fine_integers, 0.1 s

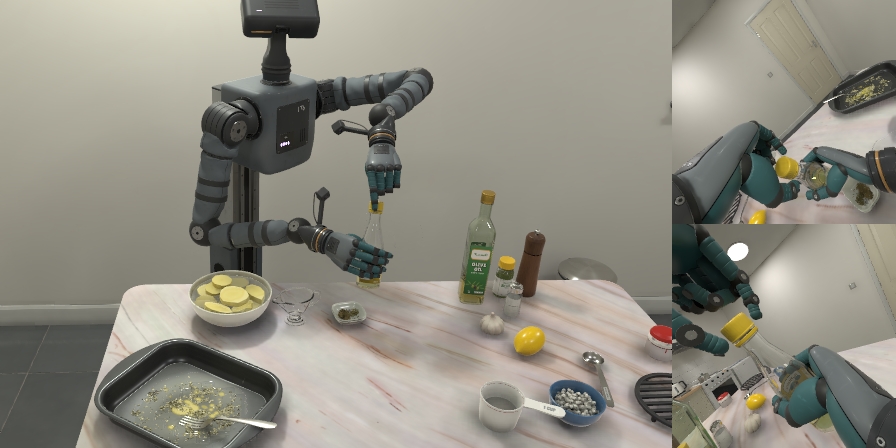R 508 -120 169, 77 58 -26, 64 -69 33, 12, tips 15 30 123, 20 61 124, 5 54 121, -13 64 119, -28 75 109. L 461 -114 281, 24 -24 -94, -54 77 -34, 27, tips 15 -18 124, 15 -75 126, 7 -43 74, -10 -40 66, -21 -39 59. Camera 1194 -1231 889, -54 72 -45, 78 62 6
50802,-12047,16926,-20691,-11310,-17900,1248,1500,3012,12264,1998,6117,12374,477,5403,12053,-1319,6376,11913,-2807,7466,10858,46135,-11356,28088,-8951,28038,-4633,2653,1491,-1766,12412,1525,-7500,12572,665,-4338,7381,-978,-4016,6564,-2109,-3869,5932

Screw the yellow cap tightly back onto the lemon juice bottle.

50808,-12031,16966,-20717,-11330,-17873,0,1844,5315,11560,1988,4981,12138,483,5294,11936,-1315,6184,11829,-2825,7203,10851,46286,-11416,28151,-12929,26849,-5100,2678,1425,-1724,12401,1528,-7494,12574,665,-4324,7333,-983,-4025,6581,-2076,-3869,5931
